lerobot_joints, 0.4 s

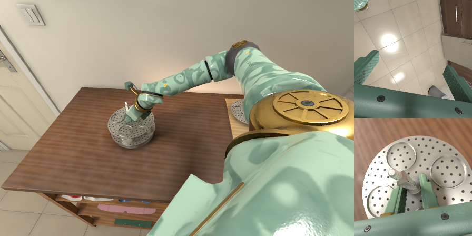R joints 78 64 -102 100 -143 39 38, 540 -341 109, 60 13 -79, 21 -98 -1, 23. L joints 135 24 -127 114 158 -113 108, 350 208 328, -19 48 -86, 4 88 48, 110. Torso joints 421. Base. Head -53 46. Camera 89 -65 609, 42 -56 -72, -80 -60 0
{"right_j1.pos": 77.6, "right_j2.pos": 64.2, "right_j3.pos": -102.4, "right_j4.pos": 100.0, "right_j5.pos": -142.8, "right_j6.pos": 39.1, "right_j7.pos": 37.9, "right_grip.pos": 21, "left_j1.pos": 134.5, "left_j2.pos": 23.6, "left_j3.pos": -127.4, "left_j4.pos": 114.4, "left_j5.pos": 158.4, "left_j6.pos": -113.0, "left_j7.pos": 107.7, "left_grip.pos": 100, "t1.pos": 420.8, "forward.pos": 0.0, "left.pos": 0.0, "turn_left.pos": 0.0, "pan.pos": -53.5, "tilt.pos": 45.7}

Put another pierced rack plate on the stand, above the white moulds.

{"right_j1.pos": 77.5, "right_j2.pos": 64.3, "right_j3.pos": -102.4, "right_j4.pos": 99.9, "right_j5.pos": -142.7, "right_j6.pos": 38.9, "right_j7.pos": 37.8, "right_grip.pos": 33, "left_j1.pos": 134.5, "left_j2.pos": 23.6, "left_j3.pos": -127.4, "left_j4.pos": 114.4, "left_j5.pos": 158.3, "left_j6.pos": -113.0, "left_j7.pos": 107.7, "left_grip.pos": 100, "t1.pos": 420.8, "forward.pos": 0.1, "left.pos": 0.1, "turn_left.pos": 0.0, "pan.pos": -53.5, "tilt.pos": 45.7}
